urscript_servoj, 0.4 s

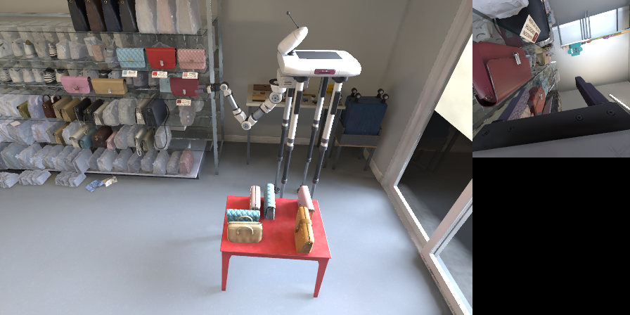R joints 16 33 0 120 11 -71 -5, 865 -143 1144, 98 -11 -15, 11 99 -1, 92. Torso joints 680. Base. Camera 516 1910 1969, 1 -81 -59, -100 -2 1
servoj([0.2854, 0.5682, 0.0001, 2.0872, 0.1870, -1.2421, -0.0936])
rq_move(42)
set_torso([0.680])
set_base([0.000, 0.000, 0.0000])

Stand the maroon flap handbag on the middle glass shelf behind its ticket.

servoj([0.1350, 0.6609, -0.0864, 2.0631, -0.0808, -1.4697, 0.0799])
